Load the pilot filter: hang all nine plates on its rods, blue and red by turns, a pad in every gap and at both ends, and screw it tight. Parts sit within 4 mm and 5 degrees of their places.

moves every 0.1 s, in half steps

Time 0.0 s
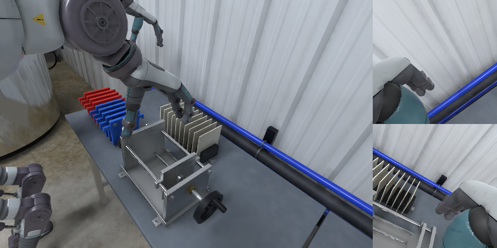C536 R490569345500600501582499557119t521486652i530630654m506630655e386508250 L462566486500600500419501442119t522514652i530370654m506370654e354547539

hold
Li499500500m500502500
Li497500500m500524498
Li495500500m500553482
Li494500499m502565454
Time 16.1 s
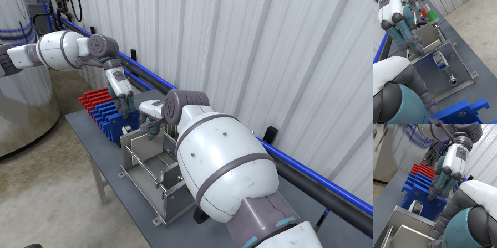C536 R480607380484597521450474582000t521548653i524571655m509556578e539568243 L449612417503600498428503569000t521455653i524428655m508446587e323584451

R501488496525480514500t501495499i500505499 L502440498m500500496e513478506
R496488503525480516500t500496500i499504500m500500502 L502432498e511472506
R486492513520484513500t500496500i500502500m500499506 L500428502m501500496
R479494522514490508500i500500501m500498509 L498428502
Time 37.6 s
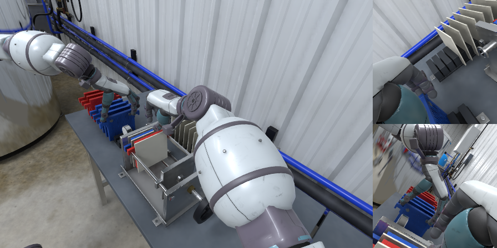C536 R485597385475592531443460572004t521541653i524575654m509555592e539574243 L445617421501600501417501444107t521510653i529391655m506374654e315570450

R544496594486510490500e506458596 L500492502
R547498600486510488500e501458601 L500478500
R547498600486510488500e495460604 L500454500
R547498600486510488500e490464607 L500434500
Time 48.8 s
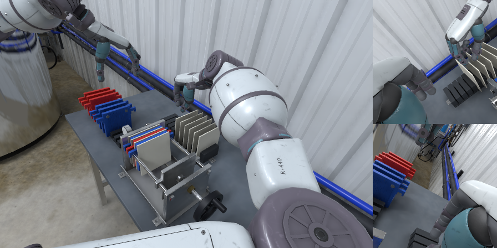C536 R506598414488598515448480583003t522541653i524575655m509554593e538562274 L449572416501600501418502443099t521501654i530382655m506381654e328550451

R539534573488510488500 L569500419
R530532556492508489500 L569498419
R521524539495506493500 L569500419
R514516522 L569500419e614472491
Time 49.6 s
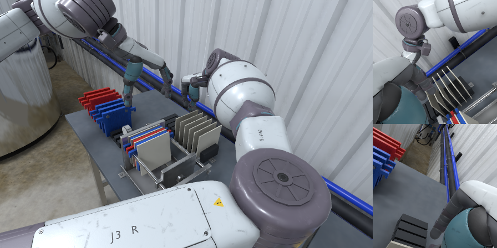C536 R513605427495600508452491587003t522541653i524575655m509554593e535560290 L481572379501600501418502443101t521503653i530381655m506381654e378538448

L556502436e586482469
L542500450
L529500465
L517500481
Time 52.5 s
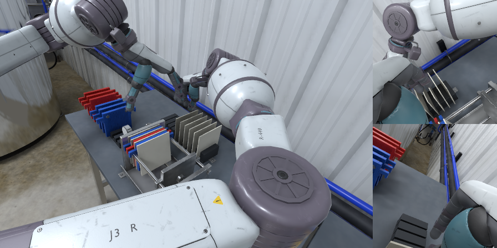C536 R513605427495600508452491587003t522541653i524575655m509554593e535560290 L486575378504599485416495446119t521520648i530364650m506363651e382553449

L482514538487500496500e452556518
L479514542487500496500e446556517
L475516547489500496500e447560513
L474518549489498496500e441560512
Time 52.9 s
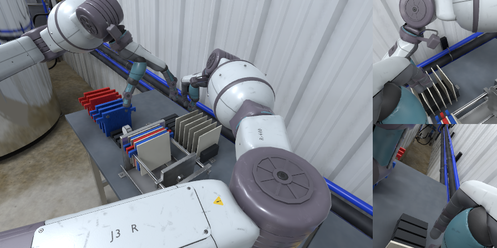C536 R513605427495600508452491587003t522541653i524575655m509554593e535560290 L481578388507597476415493447119t521520648i530364650m506363651e371565453

L470520550489498496500e437556509
L466522552489498496500e432554505
L463522555491498495500e429554502
L459524560491496495500e423552499
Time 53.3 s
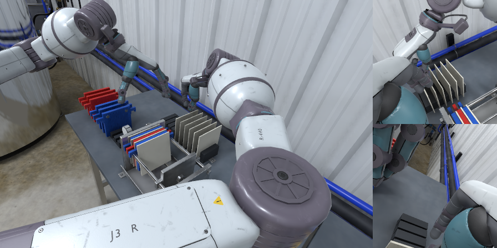C536 R514605427495600508452491587003t522541653i524575655m509554593e535560290 L474583399511594469416492446119t521520648i530364650m506363651e356577455

L457524560493496495500e422548495
L453526559495496495500e421544491
L451526557495494497500e417536490
L447526558498494498500e417530488
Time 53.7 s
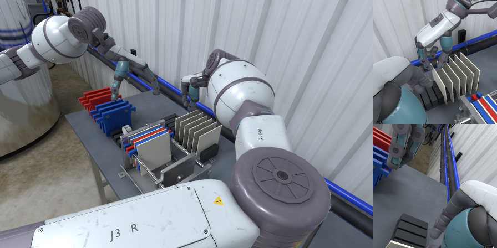C536 R514606427495600508452491587003t522541653i524575655m509554593e535560290 L464588412515593465418492443119t521520648i530364650m506363651e338587453

L445524558500496498500e416524484
L443524556500496498500e415518480
L442522554502494500500e417510479
L442520550504494499500e419504477
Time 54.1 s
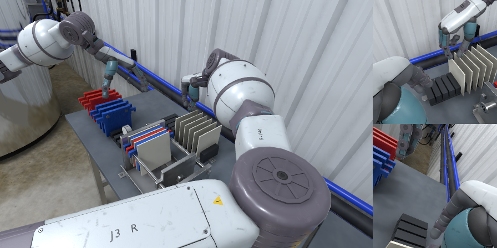C536 R513606427495600508452491587003t522541653i524575655m509554593e535560290 L451593424518593467420494440119t521520648i530364650m506363651e320591449

L441518547506496501500e419500475
L441516545506496501500e427492474
L440514541509496503500e429486474
L444512538509496503500e431480473
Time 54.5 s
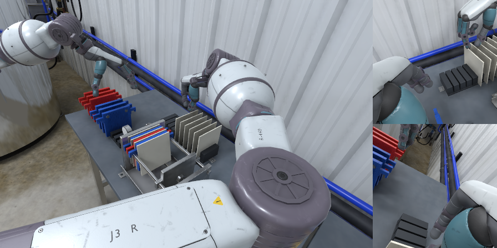C536 R513606427495600508452491587003t522541653i524575655m509554593e535560290 L440596433518594472422496438119t521520648i530364650m506363651e303589443

L447508535509498505500e439474476
L448506531509500505500e443472475
L452504528511500506500e447470476
L455502524511500506500e454466477
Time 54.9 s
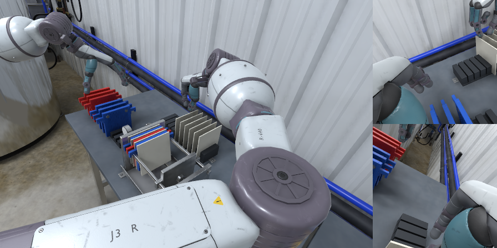C536 R513605427495600508452491587003t522541653i524575655m509554593e535560290 L427598441515597480422499437119t521520648i530364650m506363651e290583438

L459498521511500506500e458462479
L463498519511502506500e464460480
L468496516511502506500e471464483
L472496513509502507500e473464484
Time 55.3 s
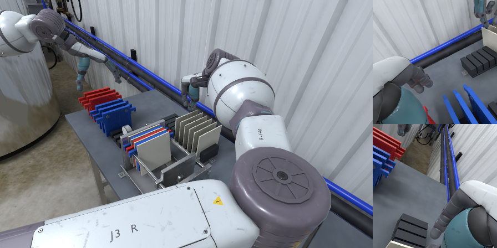C536 R513606427495600508452491587003t522541653i524575655m509554593e535560290 L419597445510599488421501438119t521520648i530364650m506363651e282574433

L473496511509504507500e479460485
L477494510509504507500e482462489
L481494507509504507500e485468486
L485494505509504505500e488470488
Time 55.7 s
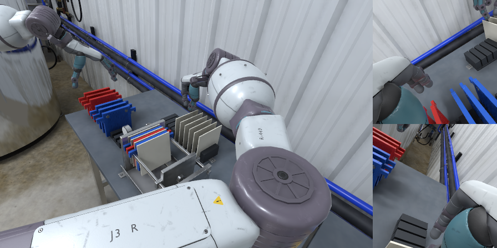C536 R514605427495600508452491587003t522541653i524575655m509554593e535560290 L415596447505600494420501441119t521520648i530364650m506363651e278566430

Re500502502 L489496504507504505500e490470491
L490496504507504505500
L492496501505504505500
L494496501505502503500e499480496
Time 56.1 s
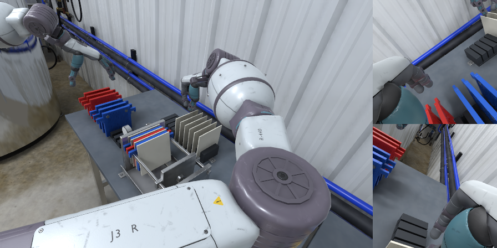C536 R514605427495600508452491587003t522541653i524575655m509554593e535560290 L413595447502600499418501443119t521520648i530364650m506363651e276561429

L494498503502502502500
L496498501502502502500
hold
hold
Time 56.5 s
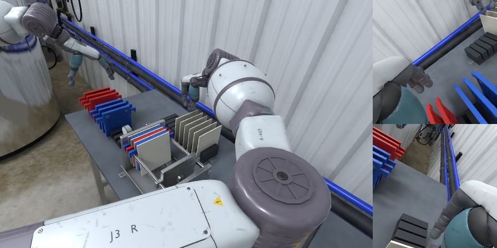C536 R514606427495600508452491587003t522541653i524575655m509554593e535560290 L412595448501600500417501444119t521520648i530364650m506363651e275557428

hold
hold
hold
L498500500
hold
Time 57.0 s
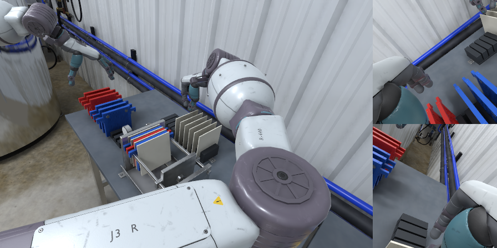C536 R514605427495600508452491587003t522541653i524575655m509554593e535560290 L412595448501600500417501444119t521520648i530364650m506363651e275557428

L498502502e502510502
hold
L499504504
L499506504500498500500e498510500
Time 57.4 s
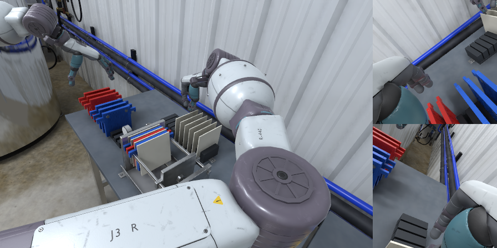C536 R513606427495600508452491587003t522541653i524575655m509554593e535560290 L411596449501600500418501443119t521520648i530364650m506363651e275557428

L499506504e500514502
L501506504e498514502
L499506504e502510502
L499508504500498500500e500514502
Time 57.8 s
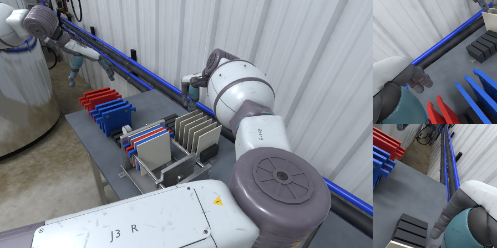C536 R513606427495600508452491587003t522541653i524575655m509554593e535560290 L411597449501600500418501443119t521520648i530364650m506363651e275560428

L501508504e500510502
L501508504498498498500e502508502
L501508504e500510502
L503508504e500510502
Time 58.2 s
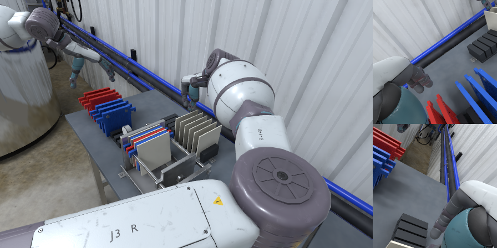C536 R513606427495600508452491587003t522541653i524575655m509554593e535560290 L411599450502600499419501442119t521520648i530364650m506363651e275562428

L503510504e503510504
L505510503e503512506
L505508503e505510505
L505508503e505508505
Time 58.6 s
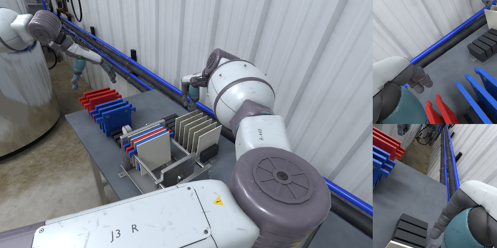C536 R514605427495600508452491587003t522541653i524575655m509554593e535560290 L412601451502600499419501442119t521520648i530364650m506363651e276564429

L504510501e505508505
L507508503e505508507
L508508501e505510505
L508508501
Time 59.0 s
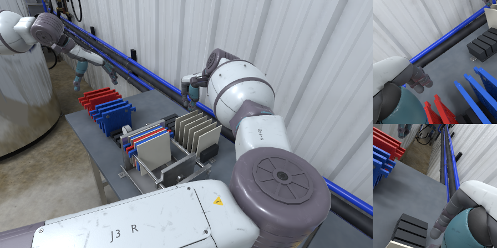C536 R514605427495600508452491587003t522541653i524575655m509554593e535560290 L414603451502600499419501442119t521520648i530364650m506363651e277566430

L506508501500502500500
L507508503
L508506501
L508506501e507506507
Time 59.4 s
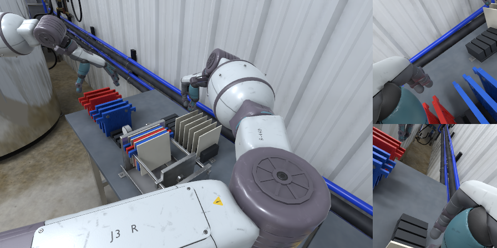C536 R513605427495600508452491587003t522541653i524575655m509554593e535560290 L415604452502600499418501442119t521520648i530364650m506363651e279568431

L506506501e505502507
L506504501502502502500
L506504501
L506504501
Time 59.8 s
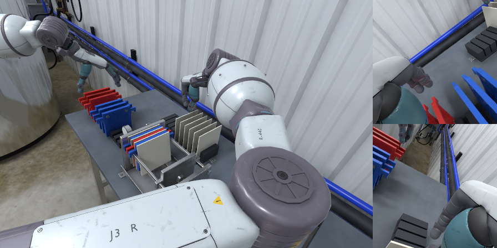C536 R513606427495600508452491587003t522541653i524575655m509554593e534560290 L417605452501600500418501443119t521520648i530364650m506363651e280570433

L506504501
L504504499e503498506
L504502499
L504500501502502500500
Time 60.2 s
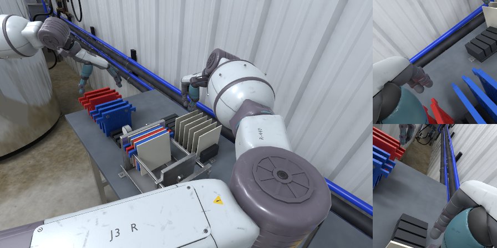C536 R513605427495600508452491587003t522541653i524575655m509554593e535560290 L418606452501600500418501443119t521520648i530364650m506363651e281570433

Le504494501
L502502500500500502500
Le500494500
hold
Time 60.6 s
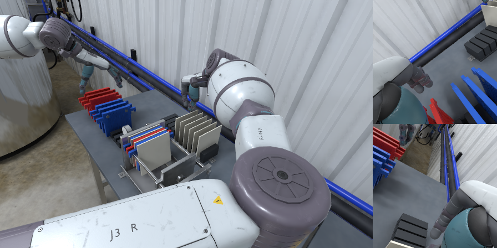C536 R514606427495600508452491587003t522541653i524575655m509554593e535560290 L418606452501600501417501443119t521520648i530364650m506363651e282570434

Le495490497
Le495488497
hold
hold
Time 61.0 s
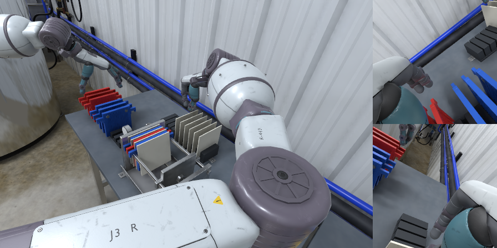C536 R514605427495600508452491587003t522541653i524575655m509554593e534560290 L418606452501600501417501444119t521520648i530364650m506363651e282569434

L500514500
L500526502
L498530502502500498500
L498530500
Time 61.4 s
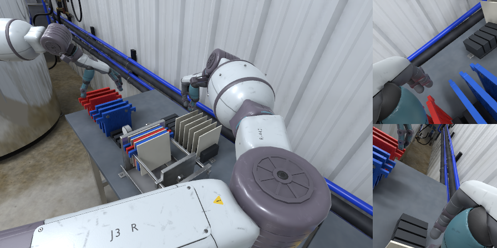C536 R514606427495600508452491587003t522541653i524575655m509554593e535560290 L418611452501600501417502444119t521520648i530364650m506363651e281569433

L500528498
L500528500
R500500500 L500522500
L500516500t500497501i500503501m500502501
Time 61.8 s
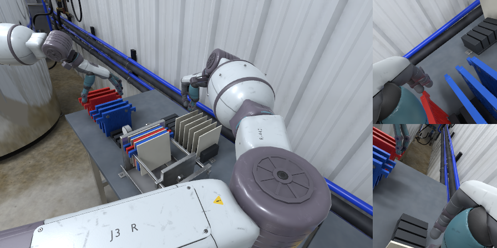C536 R513605427495600508452491587003t522541653i524575655m509554593e535560290 L418616452501600501417502444119t521520649i530364650m506363651e280569432

L500510500t500494503i500507503m500506503
L500506500t500491504i500509504m500509503
Lt500490504i500510503m500510502
Lt500490502i500509501m500510500
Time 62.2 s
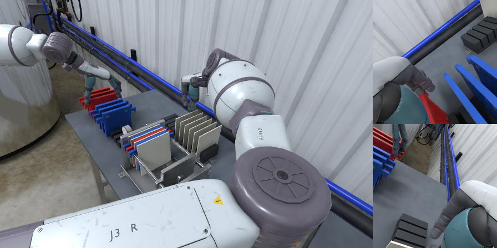C536 R513605427495600508452491587003t522541653i524575655m509554593e534560290 L418617452502600501417502444117t521512652i530376655m506373654e280569432

Lt500502499i500506500m500506500
Lt500503499i500499500m500501500
Lt500497501i500501501m500502501
Lt500489503i500505501m500502501
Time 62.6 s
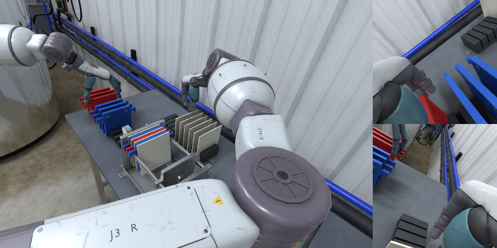C536 R513605427495600508452491587003t522541653i524575655m509554593e535560290 L418617452502600501417502444116t522513652i530379655m506374654e280569432

Lt500488503i500507501m500505501
Lt500491502i500505501
Lt499490502i500506500m500511500
hold
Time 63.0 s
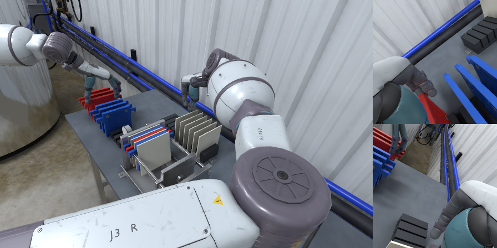C536 R513605427495600508452491587003t522541653i524575655m509554593e534560290 L418617452502600501417502444108t522509653i529388656m505374654e280569432

L500500500t499490503
L500490500
L502476500m501510501
L502456500
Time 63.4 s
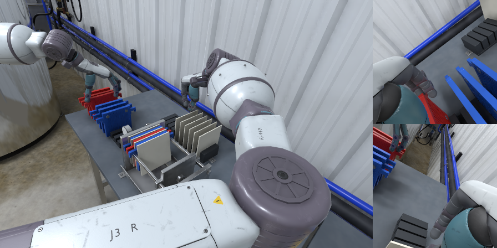C536 R513605427495600508452491587003t522541653i524575655m509554593e535560290 L418614452502600501417502444108t522510653i529389656m505374654e280569433

L500434500
L500412500
L500398500
L502394498
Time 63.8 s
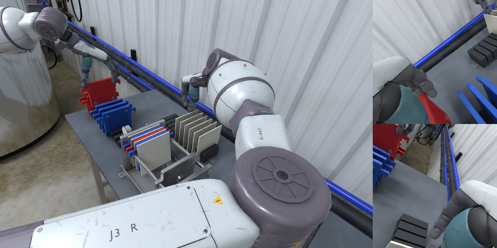C536 R513605427495600508452491587003t522541653i524575655m509554593e534560290 L418595452502600501418502443108t522510653i529389656m505373654e283568434

L507394495
L519402481e552500534
L534414462e572494541
L551440443
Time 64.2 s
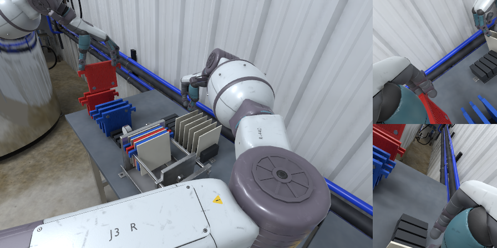C536 R513605427495600508452491587003t522541653i524575655m509554593e534560290 L422577448502600501418502443108t522510653i529389656m505373654e293568441

L565466428
L570486421t498491502m501512500
L571496419
L571500419e609496532
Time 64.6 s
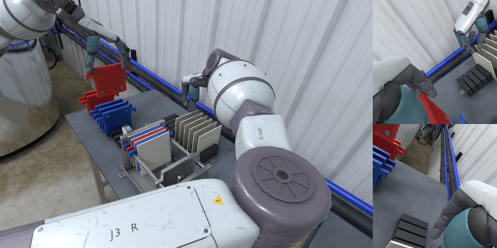C536 R513605427495600508452491587003t522541653i524575655m509554593e535560290 L438572429502600501418502443108t522510653i529389656m506374654e316569450

L569500419
L569500419
L571500419
L571500419500502500500e621486508
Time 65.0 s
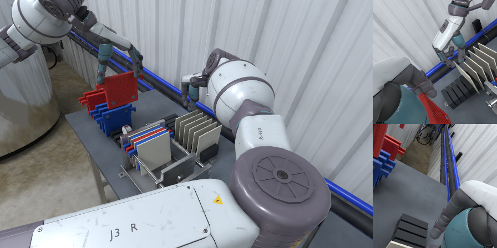C536 R513605427495600508452491587003t522541653i524575655m509554593e534560290 L453572412502600501418502443108t521510653i529389656m506374654e341568455

L569500419e620480500
L569498417e611466495
L569498417e602454491
L569498419e598440481
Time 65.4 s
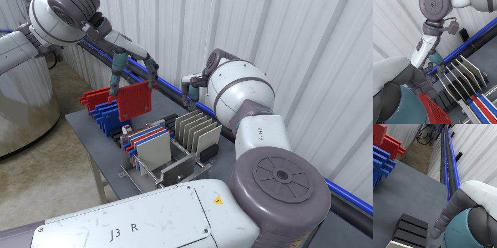C536 R513605427495600508452491587003t522541653i524575655m509554593e535560290 L469572394501600501417502444108t521510653i529389656m506374654e365561454

L569500419e595438476
L569498419e599450471
L568498422e590444469
L561500431e577446465
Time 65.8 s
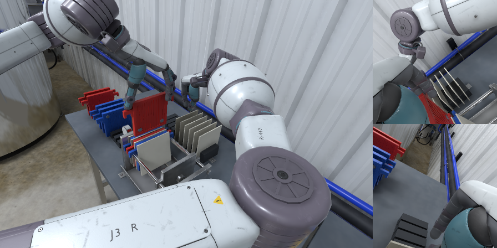C536 R514605427495600508452491587003t522541653i524575655m509554593e534560290 L484572377501600502417502444108t521510653i529389656m506374654e386549448

L549498443
L534500460
L522498474
L510498488
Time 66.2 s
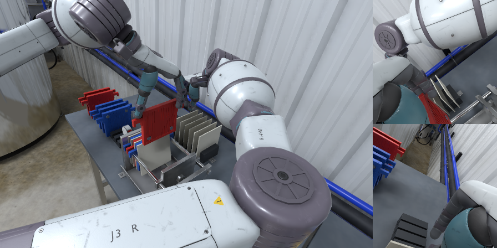C536 R514605427495600508452491587003t522541653i524575655m509554593e535560290 L490572369501600501417502444108t521510653i529389656m506374654e398544442

hold
L500500500
hold
R500504500 L500502500
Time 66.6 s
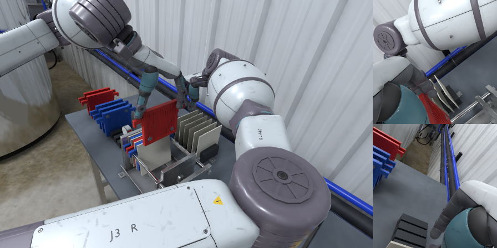C536 R513605427495600508452491587003t522541653i524575655m509554593e535560290 L491572369502600501417502444108t521510653i529389656m506374654e398544442

R500520500 L498520500498500500500
R500536500500500502500 L496542499498500498500
R500540500 L496572501498500498500e492542512
R500534502 L498594502e493546509
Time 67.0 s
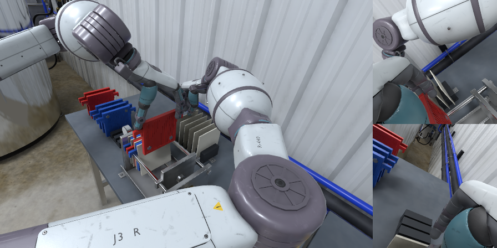C536 R513612427494600508452490587003t522541653i524575655m509554593e535563290 L490584369502600500417502444108t521510653i529389656m506374654e397550444

R500522502 L496598503
R500516498t500502500i500498500 L491588506
R500508498t500505500i501494500 L490568510
R500506498 L488552512
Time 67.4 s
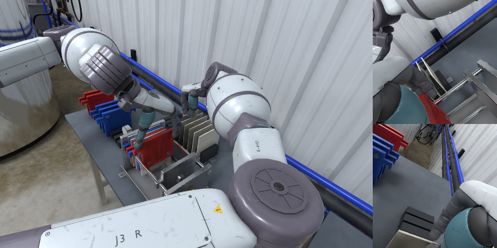C536 R514615427494600508452490587000t522543653i524573655m509554593e535565290 L489600370502600500417502444108t521510653i529389656m506374654e395561446

R502502498t500505500i501494500 L488536512e481518507
Rt500504500i501494500 L488528514e479512508
R502500498t499504500 L490520512e481510507
Rt500503499i500496498m500500499 L491514510
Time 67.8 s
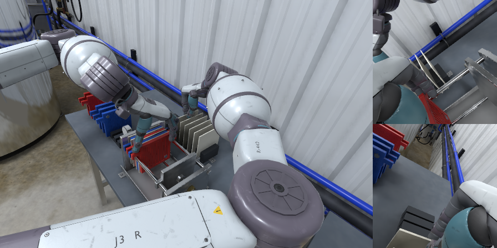C536 R514615427494600508452490587000t521547654i525567656m509554593e535566289 L486607373502600500417502444108t521510653i529389656m506374654e391565448

R502500498t501507497i501492497m500500497 L495508507
Rt502511495i502488495m500499496 L497508505t499493501m500508501
R500488500m500500496 L498506500t500498500m500503500
R500474500t501511497m500500496e500482498 L500504500t500501500m500499500
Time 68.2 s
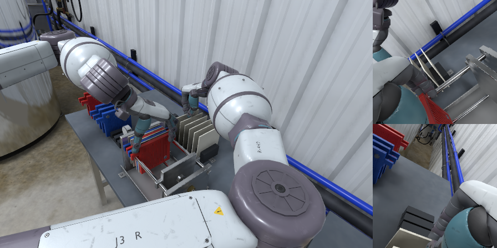C536 R514614427494600508452490587000t522548652i525566655m509554588e535565289 L486609373503600500417502444109t522511653i529389656m506373654e389566448

R500452500m500500496e498468502 Li500499500
R500434500m500500496 L500500500i500498500m500499500
R500412502 L500498500t499500500m500499500
R500398500m500500496e493448507 L500494500t500502499i500496500m500497500
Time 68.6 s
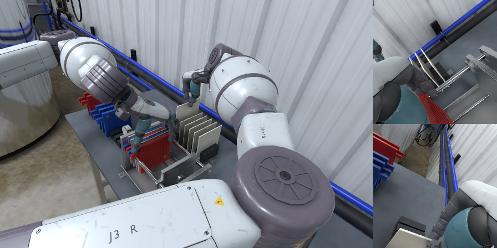C536 R514598427494600508452490587000t521548653i525567655m509554584e535559289 L486609374502600500417502444113t522513652i530387656m506371654e389566448

R502388498e492444501 L500482500t499508497i500490500m500493499
R505390491m500500496e492446501 L498470500t500510495i500483497m500492497
R520402474500498500500e498460486 L495456505i500483495m500494497
R539418455500494500500t502511496m500501498e505474471 L488450514t500503497i500488495m500498498
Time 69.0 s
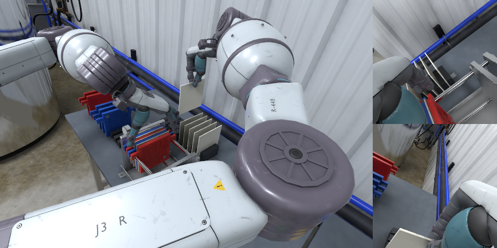C536 R516578424495600508451490587000t521548653i525567655m509554580e533547289 L485603374503600500417502444119t522521648i530371653m506364651e389562448

R556450434502490502500e512496453 L470458536t500499500
R561476419503488504500e518510438 L451466559
R541494406503486504500e520518424 L434482578500500502500
R511500399502486502500 L427494583
